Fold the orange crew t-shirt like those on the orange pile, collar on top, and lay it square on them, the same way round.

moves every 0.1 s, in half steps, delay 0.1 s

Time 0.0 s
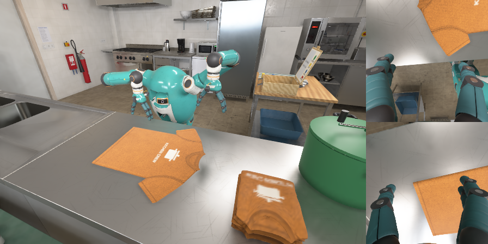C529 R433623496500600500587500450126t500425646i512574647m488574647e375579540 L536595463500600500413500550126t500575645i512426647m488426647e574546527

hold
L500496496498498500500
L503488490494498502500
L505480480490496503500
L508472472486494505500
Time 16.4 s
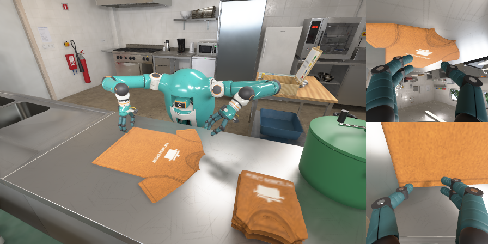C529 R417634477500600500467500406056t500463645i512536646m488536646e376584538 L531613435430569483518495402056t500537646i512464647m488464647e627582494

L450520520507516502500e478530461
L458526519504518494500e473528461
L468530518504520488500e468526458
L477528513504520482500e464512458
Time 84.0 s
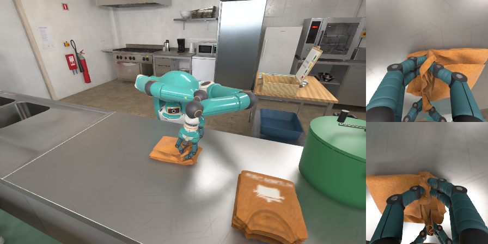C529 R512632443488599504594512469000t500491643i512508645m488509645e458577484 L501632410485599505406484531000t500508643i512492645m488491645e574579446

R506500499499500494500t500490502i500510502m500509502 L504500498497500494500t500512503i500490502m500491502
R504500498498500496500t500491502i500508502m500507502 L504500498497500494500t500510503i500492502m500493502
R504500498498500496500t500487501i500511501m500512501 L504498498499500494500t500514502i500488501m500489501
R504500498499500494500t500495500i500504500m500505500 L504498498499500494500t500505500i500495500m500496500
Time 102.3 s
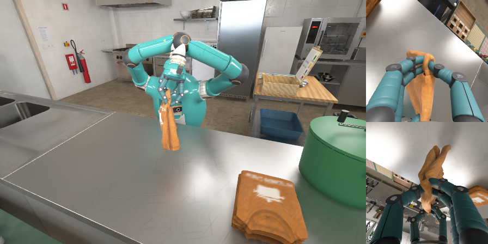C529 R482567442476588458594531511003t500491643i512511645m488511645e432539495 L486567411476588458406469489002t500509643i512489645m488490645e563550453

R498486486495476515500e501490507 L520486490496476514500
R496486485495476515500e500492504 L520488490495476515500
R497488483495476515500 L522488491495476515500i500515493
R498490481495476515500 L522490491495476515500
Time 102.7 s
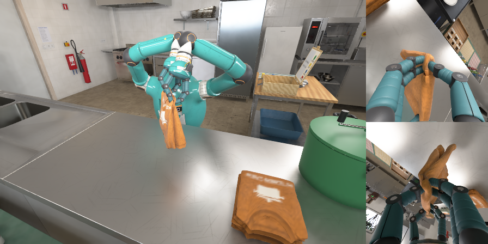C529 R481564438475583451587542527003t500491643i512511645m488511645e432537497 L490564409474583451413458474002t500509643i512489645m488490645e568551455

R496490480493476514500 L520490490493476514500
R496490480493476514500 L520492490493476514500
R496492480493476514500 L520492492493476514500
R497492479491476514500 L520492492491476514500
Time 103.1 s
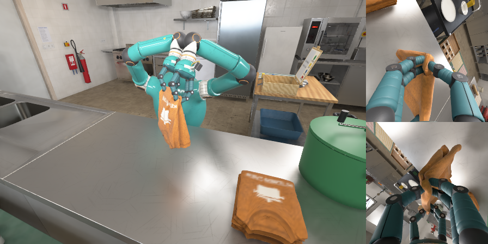C529 R481561434475578443575553540003t500491643i512511645m488511645e430537497 L495561406475578443425447461002t500509643i512489645m488490645e573551457

R496494476490478513500 L518492491492476512500
R496494476490478513500 L516494490492478512500
R499494475490476511500 L516496490490478513500
R499494475490478511500i500487494 L519496489490478513500
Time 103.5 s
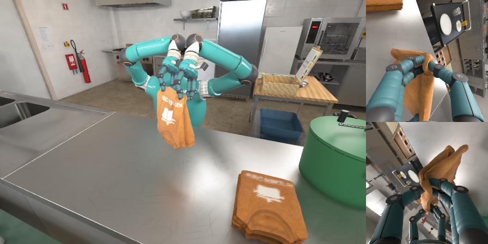C529 R480560429478571433561563548003t500491643i512511645m488511645e427537496 L499559404478572434438438452002t500509643i512489645m488490645e576552458

R499496475490478511500 L516496490489478510500e507496508
R498496472490478511500 L514496489489478508500
R498496472489480510500m500485494 L512496488489480508500
R499496473489482508500 L513496486489480508500
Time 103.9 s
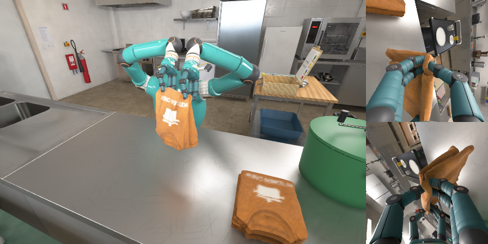C529 R480559422484565425547571552002t500491643i512511645m488511645e423539496 L503558401485565425452429448002t500509643i512489645m488490645e578552459

R500500471490482506500e483504499 L513498486489482508500
R499500471490482506500t500517491 L510500487490484506500m500515494
R499498471490484506500 L510500485490484506500
R501498470491484505500 L508498484490484506500
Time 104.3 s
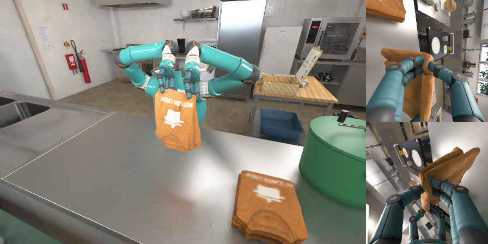C529 R480558416492558419536578552002t500491643i512511645m488510645e419540495 L506558398492558419464422448002t500509643i512489645m488490645e578552459

R501498470491486505500 L509498482493486506500
R500498471491488505500 L509500482494488504500t500482491
R500500471492490503500 L507500481494490504500
R500502471495492502500 L505500480494490504500
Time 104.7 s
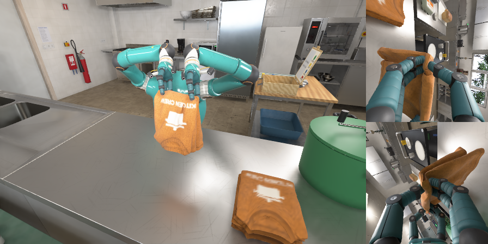C529 R480557409498552415527582550002t500491643i512511645m488510645e417543494 L507557394498553415473418450002t500509643i512489645m488490645e577553458

R501500474495492502500m500485493 L505500480495492502500m500516493
R502498477496494503500 L505500480496494500500i500516493
R503500479497496501500 L503500484
R504502482 L504500487499498502500
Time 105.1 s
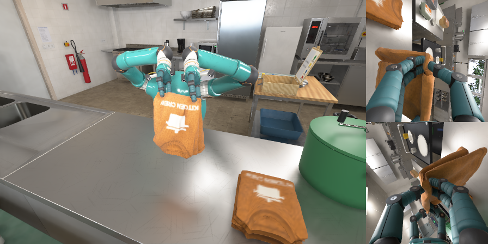C529 R480557403502550413523584549002t500491643i512511645m488510645e417545492 L509557390503549413477416451002t500508643i512489645m488490645e576554457

R502500486 L504500486
R501498489 L502500487t500482490
R500500491 L502500490
R501500494 L501500494
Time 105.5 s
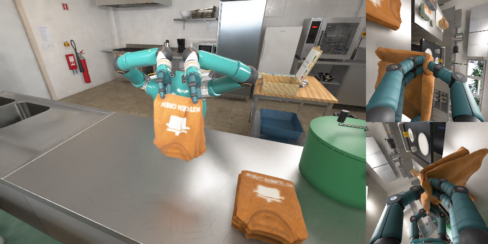C529 R481557400503549413522585548002t500491643i512511645m488510645e419546491 L509557387503549413478415451002t500509643i512490646m488490645e575554456

R502500496499498502500
L501500498
hold
hold
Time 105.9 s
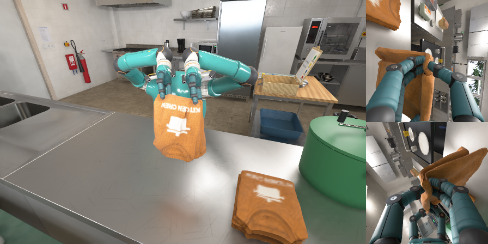C529 R481558399503549413522585548002t500491643i512511645m488510645e419547490 L509557386503549413478415451002t500509643i512490646m488490645e575554456

hold
hold
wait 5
B500503501
B501507501
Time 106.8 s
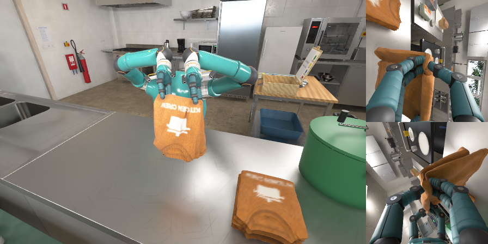C529 R481558399503549413521585548002t500491643i512511645m488510645e419547490 L509557386503549413478415451002t500509643i512490646m488490645e575554456

R503500499 L503500499 B501512502
B501516503
B502520504
B502524504
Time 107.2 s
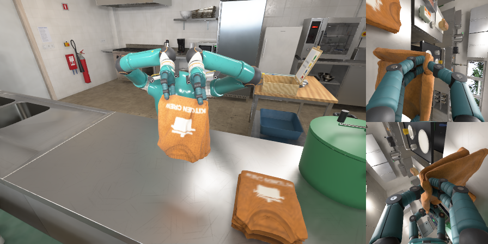C529 R486558397504549413521585548002t500491643i512511645m488510645e424547488 L515557384504549413478415451002t500509643i512490646m488490645e580554455

B502527504
B502530505
B503533506
B503534506
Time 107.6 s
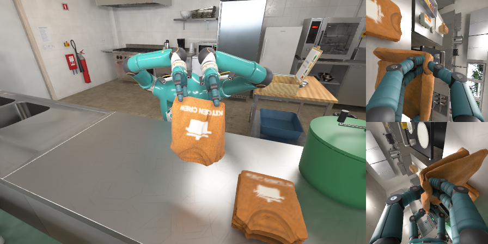C529 R499557392505549413521585549002t500491643i512511645m488510645e436547482 L528557379505549413479415451002t500509643i512490646m488490645e592554451

B503535506
B503537506
B503537507
B502537507
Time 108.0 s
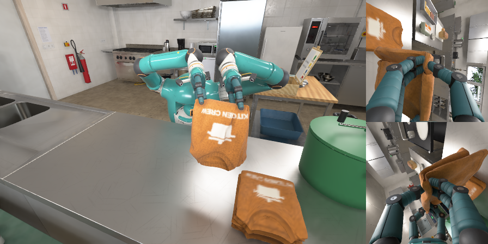C529 R516557386507549413520585549002t500491643i512511645m488510645e451547475 L545557374506549413480415451002t500509643i512490646m488490645e609554447

B502536506
B503535506
B503533506
B502531506
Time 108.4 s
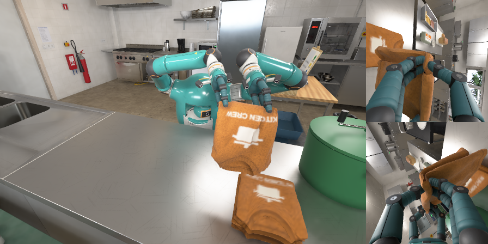C529 R535557380508549413519585549002t500491643i512511645m488510645e468547468 L564557368508549413481415450002t500509643i512490646m488490645e626554443

B502528505
B502525504
B502521503
B502517503
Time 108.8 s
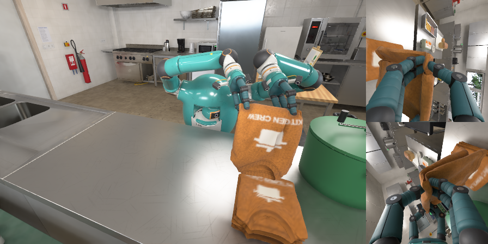C529 R549557375510549413518585550002t500491643i512511645m488510645e481547462 L579557364509549413482415450002t500509643i512490646m488490645e639554440

B501513503
B500509502
hold
hold
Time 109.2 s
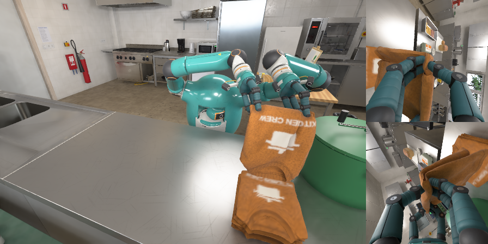C529 R556558373510549413517585550002t500491643i512511645m488510645e487547459 L586558362510549414482415450002t500509643i512490646m488490645e645554438

hold
hold
hold
hold
